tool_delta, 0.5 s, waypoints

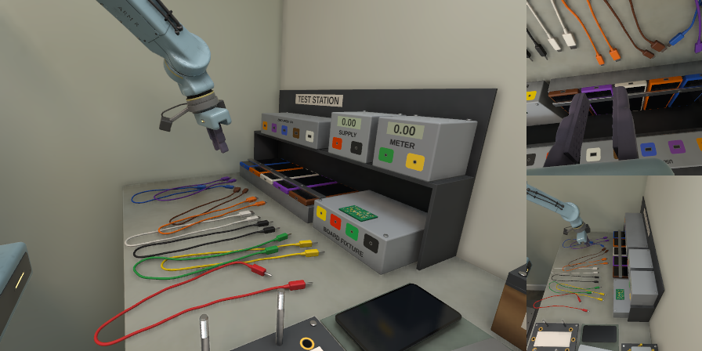R -105 117 641, 27 95 18, -53 0 85, 26. Base. Camera 275, 1 28 96, 100 -2 0

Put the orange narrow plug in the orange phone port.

R469467629499489498492 B500500500
